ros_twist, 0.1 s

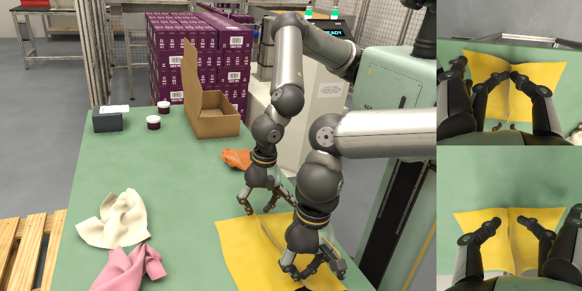R 530 85 36, -1 1 -100, -100 2 1, 28, tips 0 -24 144, 23 101 130, 0 22 147, -23 101 131. L 527 311 50, -4 1 -100, 100 -1 -4, 0, tips 0 10 145, 23 -78 145, 0 -6 146, -23 -77 145. Base. Camera 836 689 587, -26 -84 -48, -96 27 4

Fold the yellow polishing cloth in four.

right_twist: {linear: {x: 0.001, y: 0.003, z: -0.007}, angular: {x: 0.00, y: 0.00, z: 0.00}}
right_gripper: {position: 0.026}
right_thumb: {thumb_x: 0.000, thumb_y: 0.000, thumb_z: 0.000}
right_index: {index_x: 0.000, index_y: 0.000, index_z: 0.000}
right_middle: {middle_x: 0.000, middle_y: 0.000, middle_z: 0.000}
right_ring: {ring_x: 0.000, ring_y: 0.007, ring_z: -0.011}
left_twist: {linear: {x: 0.000, y: 0.000, z: 0.000}, angular: {x: 0.00, y: 0.00, z: 0.00}}
left_gripper: {position: 0.000}
left_thumb: {thumb_x: 0.000, thumb_y: 0.000, thumb_z: 0.000}
left_index: {index_x: 0.000, index_y: 0.000, index_z: 0.000}
left_middle: {middle_x: 0.000, middle_y: 0.000, middle_z: 0.000}
left_ring: {ring_x: 0.000, ring_y: 0.000, ring_z: 0.000}
cmd_vel: {linear: {x: 0.000, y: 0.000}, angular: {z: 0.00}}
